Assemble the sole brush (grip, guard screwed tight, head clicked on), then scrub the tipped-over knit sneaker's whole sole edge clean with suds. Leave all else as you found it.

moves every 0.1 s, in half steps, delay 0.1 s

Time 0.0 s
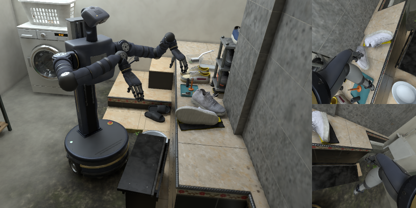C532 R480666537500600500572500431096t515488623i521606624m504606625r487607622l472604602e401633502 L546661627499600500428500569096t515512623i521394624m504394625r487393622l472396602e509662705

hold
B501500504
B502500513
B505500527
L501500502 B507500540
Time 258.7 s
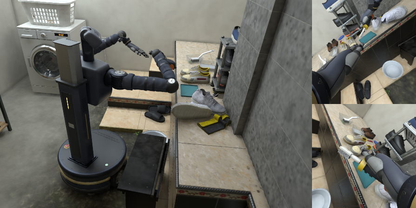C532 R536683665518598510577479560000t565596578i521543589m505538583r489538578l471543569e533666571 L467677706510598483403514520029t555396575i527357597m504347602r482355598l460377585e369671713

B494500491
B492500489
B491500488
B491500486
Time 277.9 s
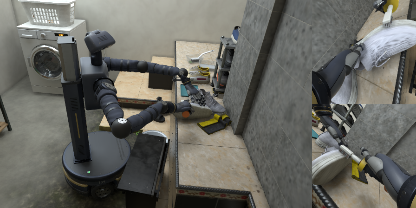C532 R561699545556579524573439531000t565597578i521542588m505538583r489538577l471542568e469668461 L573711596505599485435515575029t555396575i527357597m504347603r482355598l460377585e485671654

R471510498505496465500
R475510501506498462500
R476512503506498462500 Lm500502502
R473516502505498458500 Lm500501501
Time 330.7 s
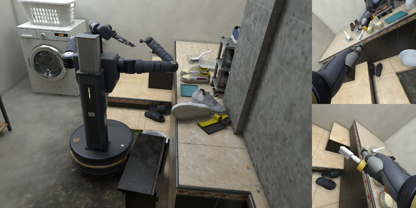C532 R510684749513598516551479584000t565596578i521542588m505538583r489538576l471541567e541671663 L434678763515598488402514487028t555396575i527359601m504346602r482355598l460377585e334658735

Li500501500 B493500489
Li500497496 B492500488
B491500486
B490500485
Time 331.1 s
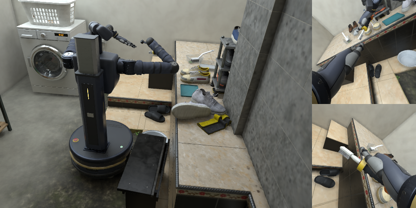C532 R514684743514598515553479582000t565596578i521542588m505538583r489538576l471541567e541671656 L438677758515598488401514490028t555396575i526361602m504346602r482355598l460377585e337658734

B490500485
Li500501500 B490500485
Li500497496 B490500485
B490500486
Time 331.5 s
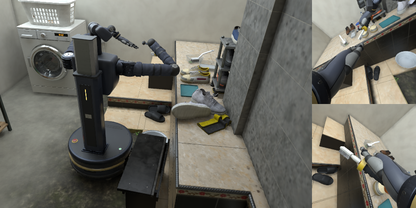C532 R518684733515598515557479580000t565596578i521542588m505538583r489538576l471541567e542671645 L443677752514598487401514494028t555396575i526360601m504346602r482355598l460377585e341658733

B491500487
B492500488
Li500501500 B493500490
Li501498497 B494500492
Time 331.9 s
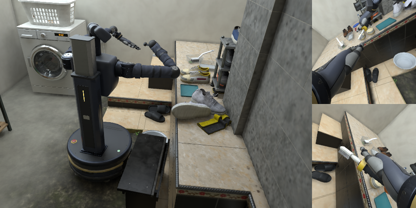C532 R522684724515598514560479577000t565596578i521542588m505538583r489538576l471541567e542671636 L447677747514598486401514498029t555396575i526359600m504346602r482355598l460377585e345658731

Li501497496 B496500494
B498500496
hold
B499500499
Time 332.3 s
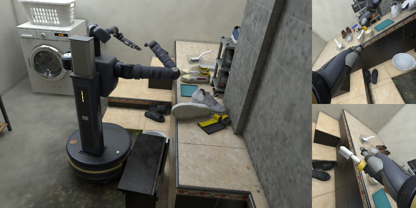C532 R523684720516598514562479576000t565596578i521542588m505538583r489538576l471541567e542671631 L449677744514598486401514500028t555396575i527360601m504346602r482355598l460377585e347658730

Li500497496 B497500498
B496500495
B495500492
B493500490
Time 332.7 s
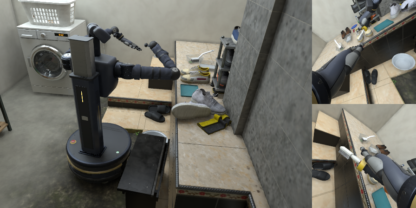C532 R524684718516598514562479576000t565596578i521542588m505538583r489538576l471541567e541671629 L450677742513598486401514501028t555396575i526360601m504346602r482355598l460377585e347658730

B492500488
B491500487
B491500486
B490500485
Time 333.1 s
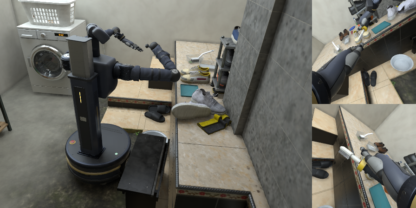C532 R526684711516598513565479573000t565596578i521542588m505538583r489538576l471541567e541671621 L453677738513598486401514504028t555396575i526360601m504346602r482355598l460377585e350658728

B490500484
B490500485
B490500486
B490500486
